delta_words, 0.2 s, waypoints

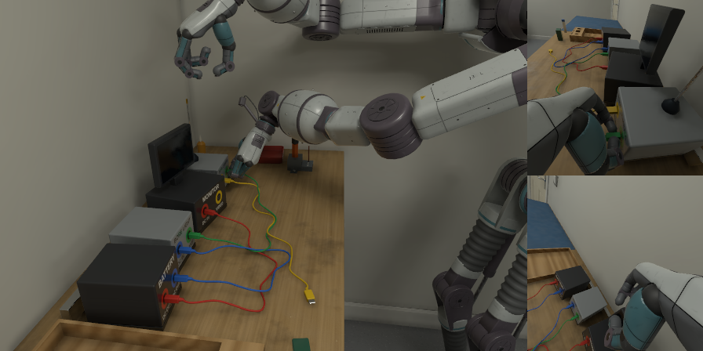R -127 183 886, 1 100 0, -93 1 -37, 11, tips 24 36 134, 26 80 135, 9 54 92. L -119 546 1162, -55 81 20, 4 -21 98, 0, tips 24 -42 133, 27 -70 136, 9 -56 78. Base. Camera 594, -1 43 90, 100 3 0

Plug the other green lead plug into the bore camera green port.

R down 1 tipaway 0t500500500i500501501m500500500 L left 1 tipaway 0 open 9t501506500i500492499m500501505 B500500500
